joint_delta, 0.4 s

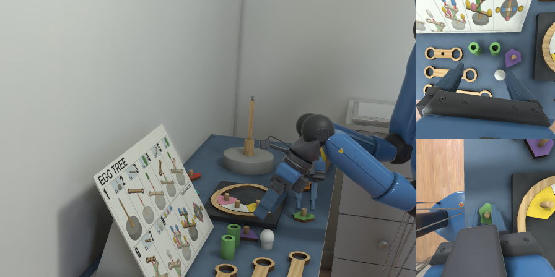R joints -35 5 107 27 -97 -58, 372 108 42, -8 49 -87, 99 16 0, 28. L joints 20 -4 132 0 -100 152, 445 347 113, 44 16 -88, -10 -97 -23, 94. Torso joints 606. Base. Camera 264 1714 686, 23 -93 -28, -97 -25 5

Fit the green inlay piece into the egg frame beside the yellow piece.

R500496485499518491500 B500500500
